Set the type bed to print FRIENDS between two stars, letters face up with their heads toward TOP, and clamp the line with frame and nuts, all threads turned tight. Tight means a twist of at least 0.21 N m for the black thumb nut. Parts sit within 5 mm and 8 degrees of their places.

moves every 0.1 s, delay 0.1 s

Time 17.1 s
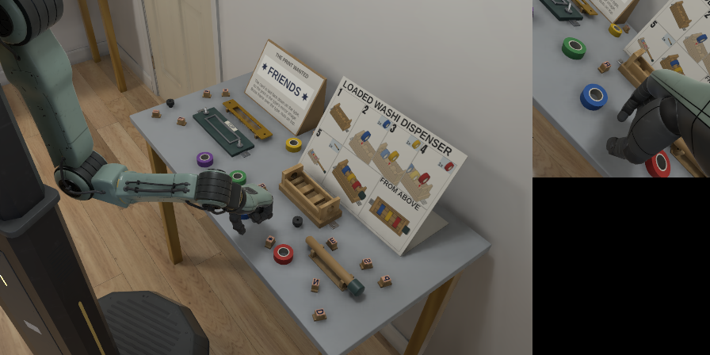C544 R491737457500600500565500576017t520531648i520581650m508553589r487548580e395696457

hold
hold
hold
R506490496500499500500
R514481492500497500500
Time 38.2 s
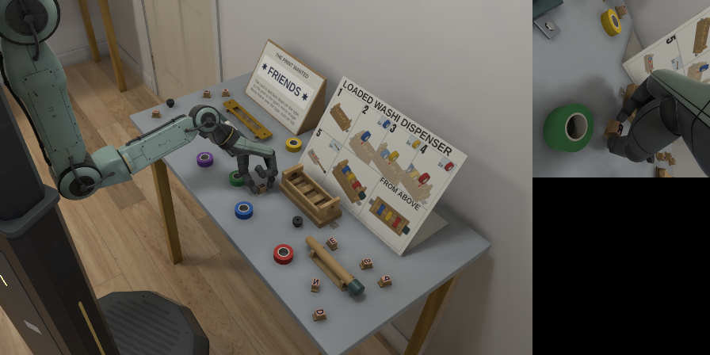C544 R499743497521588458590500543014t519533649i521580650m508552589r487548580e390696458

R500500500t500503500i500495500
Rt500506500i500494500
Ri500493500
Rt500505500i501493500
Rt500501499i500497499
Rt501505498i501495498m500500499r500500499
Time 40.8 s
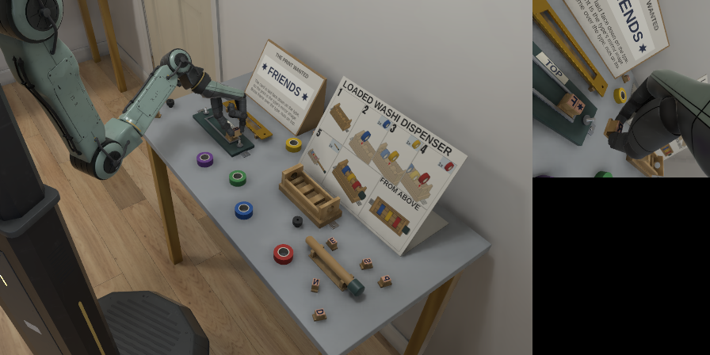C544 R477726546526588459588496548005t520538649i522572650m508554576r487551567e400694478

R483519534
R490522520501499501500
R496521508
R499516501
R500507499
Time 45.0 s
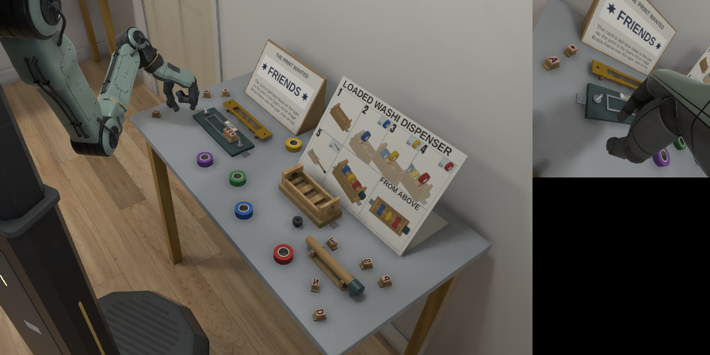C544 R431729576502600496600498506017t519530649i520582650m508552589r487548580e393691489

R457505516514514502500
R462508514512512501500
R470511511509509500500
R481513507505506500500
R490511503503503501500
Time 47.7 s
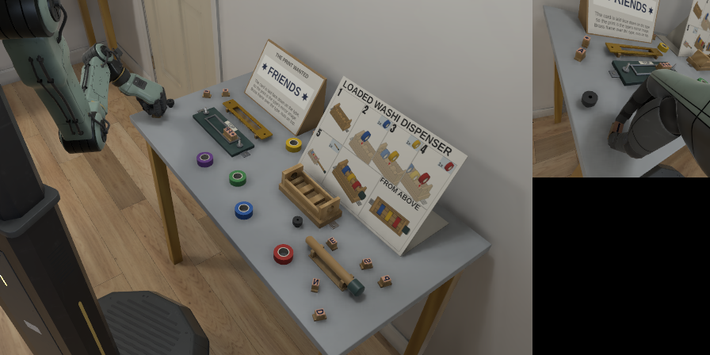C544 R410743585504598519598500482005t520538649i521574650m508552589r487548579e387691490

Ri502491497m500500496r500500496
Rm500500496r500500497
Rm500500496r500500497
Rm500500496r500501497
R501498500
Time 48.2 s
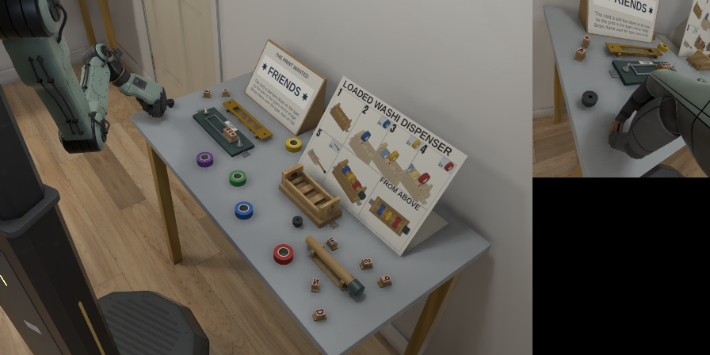C544 R410743585504598519598500482004t520539648i522573650m508552582r487549573e387691490

R502488500m500500496r500501497
R506477498500498500500
R519472493500493500500i500491498m500501497r500501497
R535475487499489500500
R548482482499485500500
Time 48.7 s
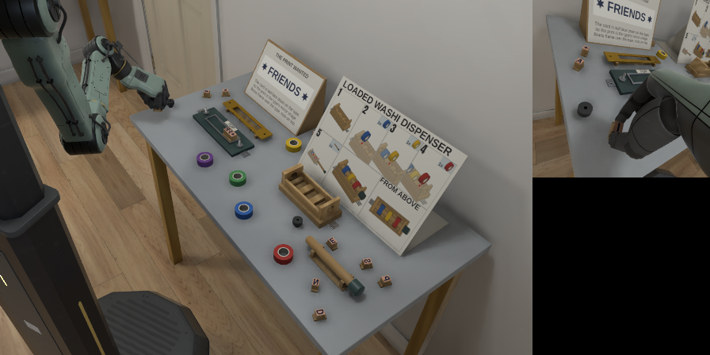C544 R416733583502598519599500490005t520539648i521574650m508553577r487550569e390693485

R555490479500482500500m500501499r500501499
R555496479501482500500
R553499481501483499500
R550500482500484499500
R547501483500485499500
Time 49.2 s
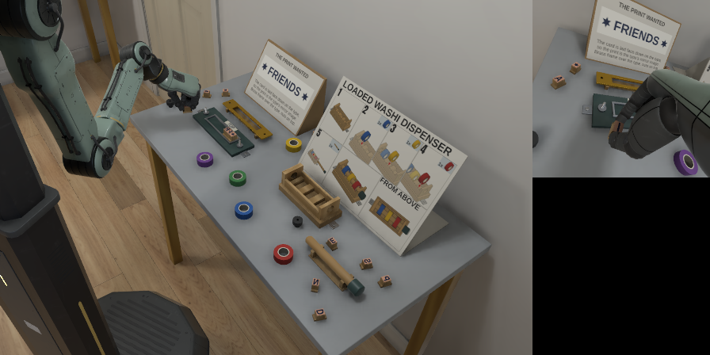C544 R444729571495598518597501522005t520539648i521574650m508554576r487551568e395695470

R546503483501486499500
R544504484501487499500
R537507486500489499500
R528510489500491499500
R516514494500495499500
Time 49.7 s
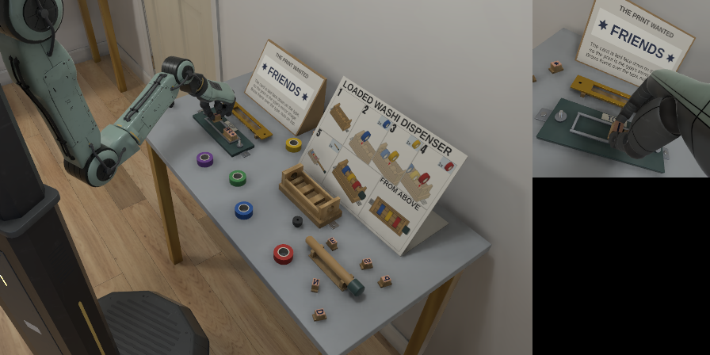C544 R467731562491598516589501546005t520539648i521574650m508554576r487551568e398696467

R506518498
R500513500
hold
R500501500
hold
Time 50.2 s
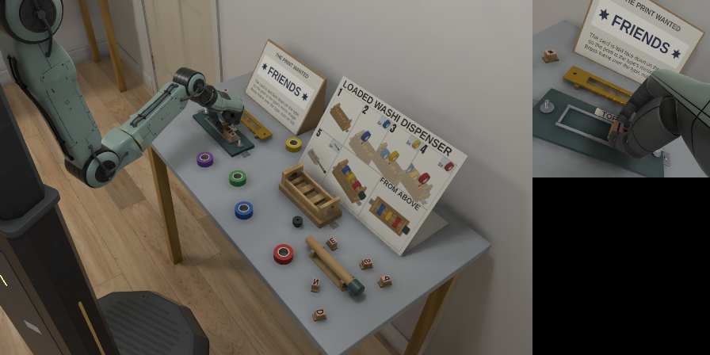C544 R469737561491598516587500549005t520539648i521574650m508554576r487551568e398696467

R500500500
hold
R500500500501499500500
R500501498503498499500
R500502497503497498500
R500504498
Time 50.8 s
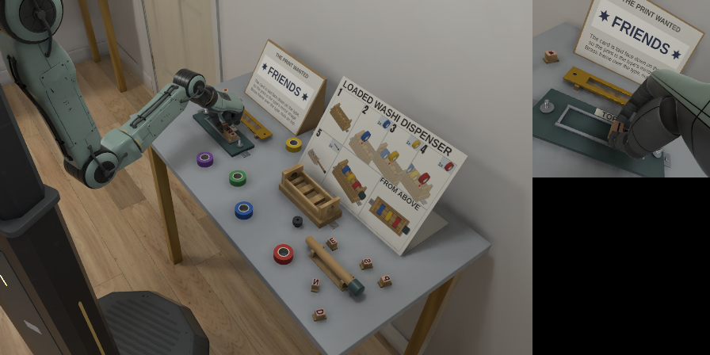C544 R469738561492598518586498550005t520539648i521574650m508554576r487551568e396696465

R501505499
R501505500
R500504500
hold
R500500500
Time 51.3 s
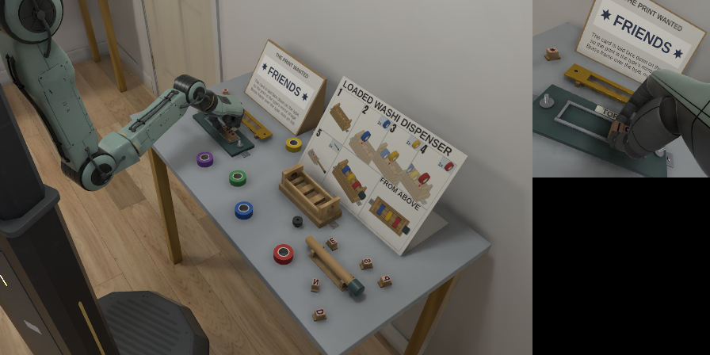C544 R469740560493598518586497551005t520539648i521574650m508554576r487551568e396696464

hold
hold
Rt501505499i501494498
Rt500501500i500499500
Rt500499500i500501500
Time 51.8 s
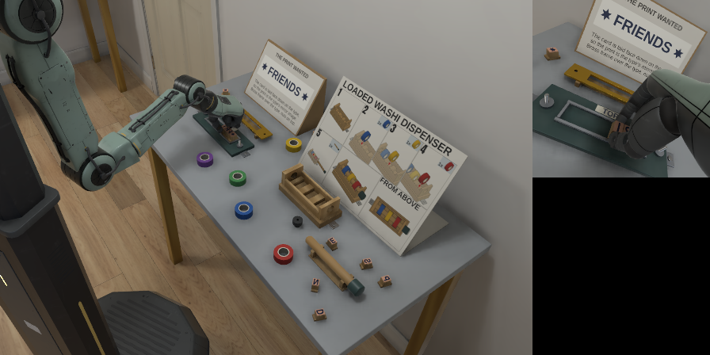C544 R470740561493598519586497551007t520538649i521574650m508554576r487551568e396696464

hold
Rt500499500i500501500
Rt500499500i500501500
Rt500496500i499504500
Rt500495500i499505500m500500502r500498505
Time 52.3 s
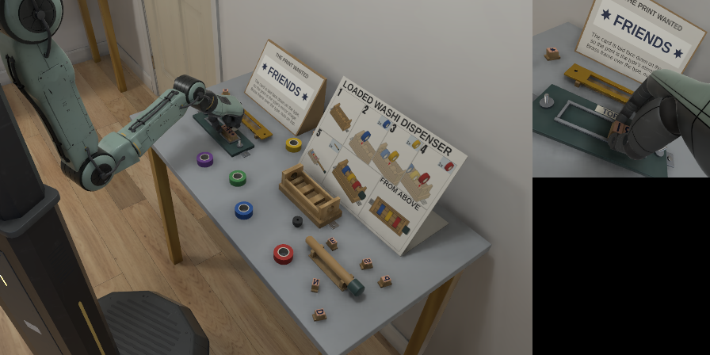C544 R470740561493598519586497551010t519536649i521577650m508554576r487551568e396696464

Rm500499509r500499506
Rm500499506r500499506
Rm500497506r500499506
Rm500498505r500499506
R500495500r500499504
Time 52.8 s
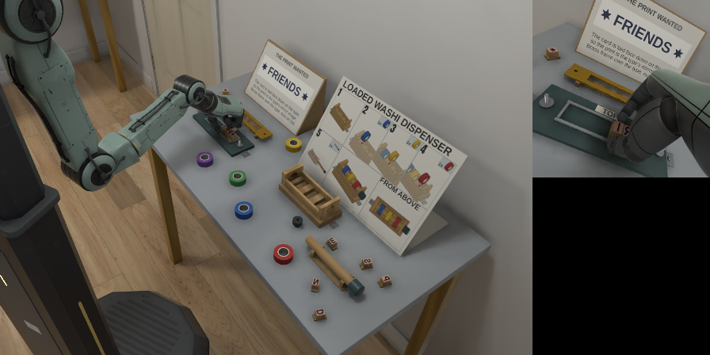C544 R469740560493598518586497551014t519532649i520581651m509550586r487549578e396696464

R500484500
R502472497500501500500t500498500i500501499m499501502r500500501
R506462490500504500500
R513459480500508500500
R523465466500514501500m500501501
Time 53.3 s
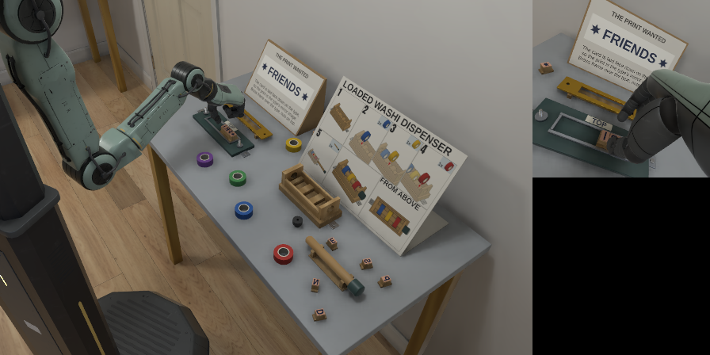C544 R472724556494598520589496545017t519531649i520582650m508551588r487549580e397696465

R530476456499519501500m500501501
R534487450499521501500
R535495447499522501500
R536499446499523500500
R536500446499523500500
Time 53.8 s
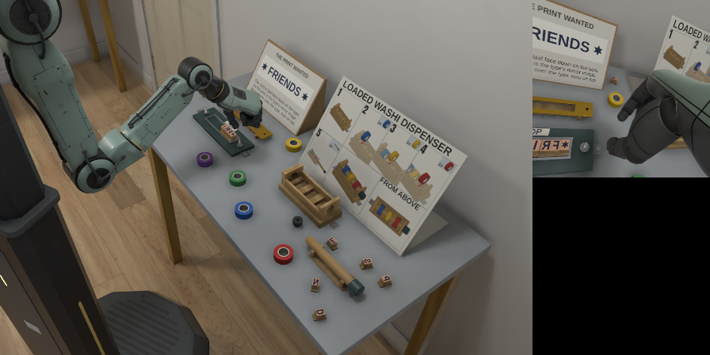C544 R490716529501598521600498508017t519531649i520582650m508552589r487549580e397696462

R536501447499523500500
R537502447499523500500
R537501447499523500500
R536501446499523501500
R536501446499523501500
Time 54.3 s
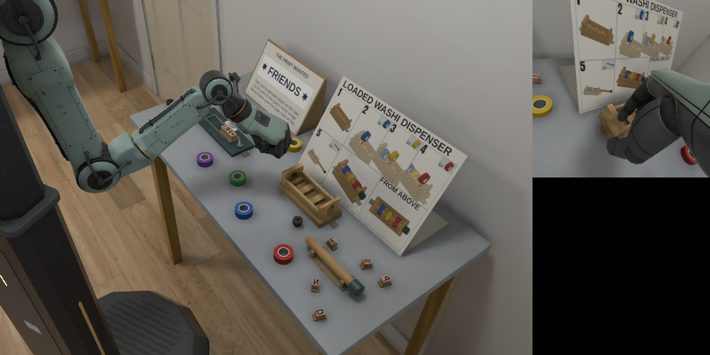C544 R510717499508598520594500466017t519531649i520582650m508552589r487549580e403695463

R537501446498523500500
R537500447498523500500
R536501447499523500500
R536502447499523500500
R536505447499523500500
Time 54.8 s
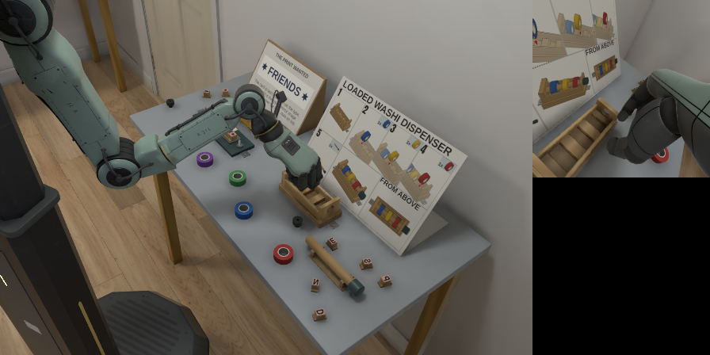C544 R532717466514598514568501427017t519531649i520582650m508552589r487549580e418692464

R535512449499522500500
R531522455499520500500
R523532466499515500500
R514536478499510499500
R507531489499506499500
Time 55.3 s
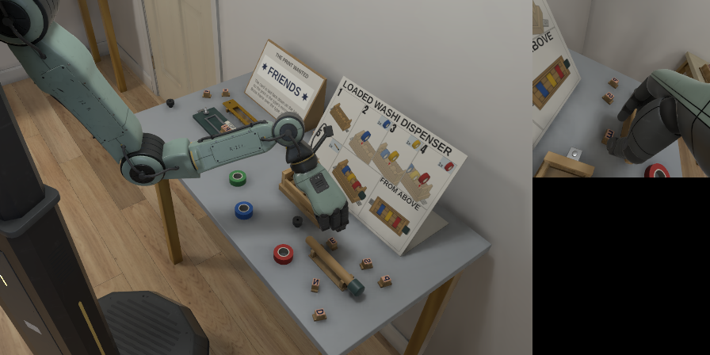C544 R544730448516598510546501411017t519531649i520582650m508552589r487549580e432688461

R502521496
R500511499
hold
hold
hold
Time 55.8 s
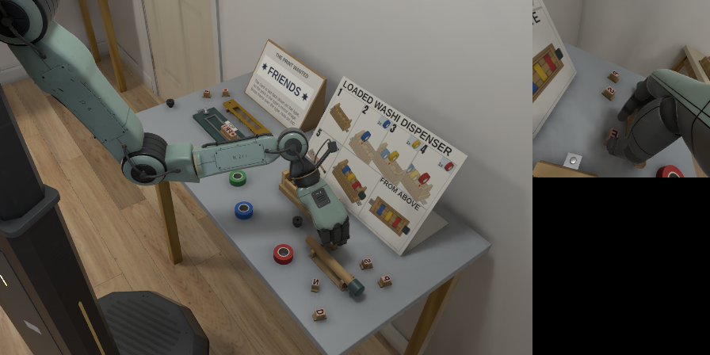C544 R545736446517598509544501410017t519531649i520582650m508552589r487549580e432688461

R499504499
R498509499
R498512499499500500500
R499513500t500501500
R500511500i500501500
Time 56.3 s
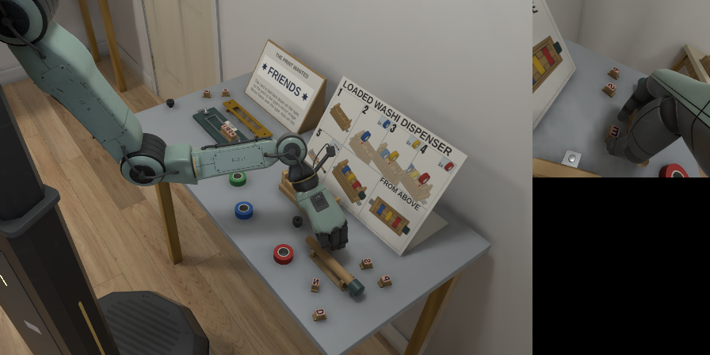C544 R544741446517598508544500410017t519531649i520582650m508552589r487549580e431688461

R500507500t500504499i500497499m500500499r500500499
R500504500t500501500i500500501m500501500r500499500
Rt500499500
Rt500502500i500498500
Rt500500501m500500501
Rt500503501i500495500
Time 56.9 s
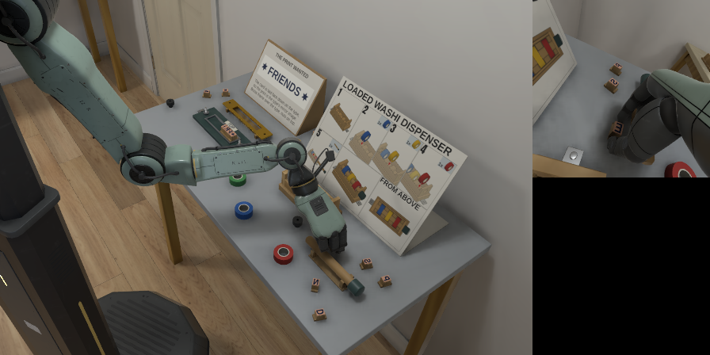C544 R544743446517598508544500410015t519533648i520581650m508553589r487548580e431688461

Rt500504500i500496500
Rt500506499i500496500
Rt500506500i501495500
Rt500504500
Rt500499500i500499500
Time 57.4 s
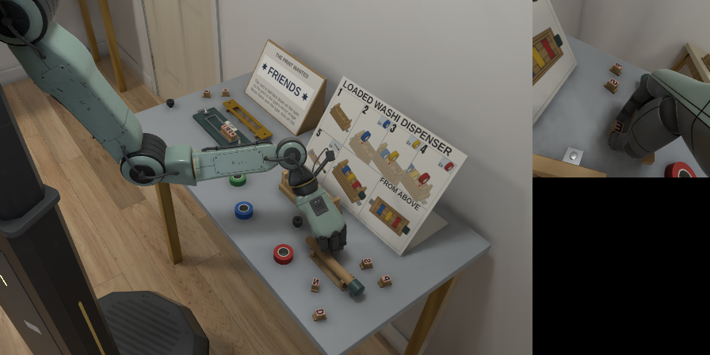C544 R544743446517598508544500410006t519539649i521576650m508553590r487548580e431688461

Rt500503499i500496499m500500499r500501499
Rt501507498i501493498m500500496r500500497
Rt501510497i501491497r500500496
Rm500500496
Rt501510497i501490497m500500496r500500496
Rm500500496
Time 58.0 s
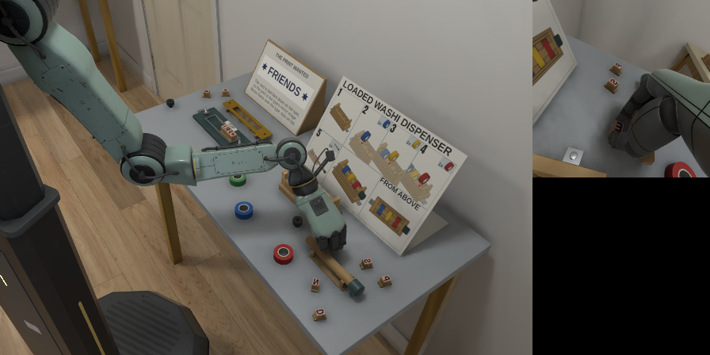C544 R544743446517598508544500410005t520540648i521574650m508553585r487548576e431688461

Rm500500496r500500497
Rm500500496r500501497
R500498500
R499488500m500500497r500501497
R497478501500499500500m500500497r500501497
